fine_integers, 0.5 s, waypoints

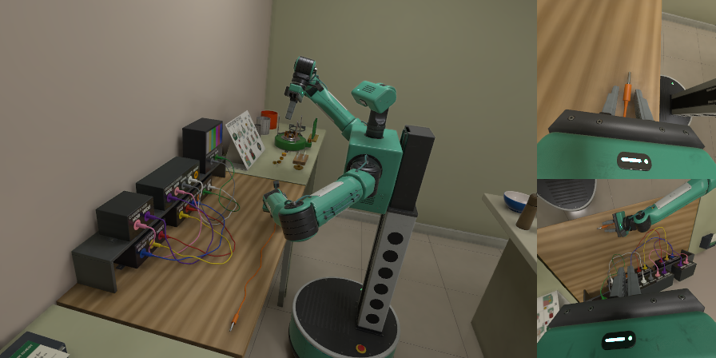R 410 92 452, 15 34 -93, 0 94 35, 5. L 399 143 17, 2 -71 -71, -100 -2 0, 29. Base. Camera 158 1436 785, 21 -89 -42, -96 -26 8
40973,9188,45248,446,29476,5252,530,39941,14281,1667,17837,-17381,7384,2853,0,0,0

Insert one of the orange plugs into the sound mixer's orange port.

40954,9197,45255,444,29475,5254,765,39982,14237,1480,17869,-17449,7401,0,-5,-5,-2
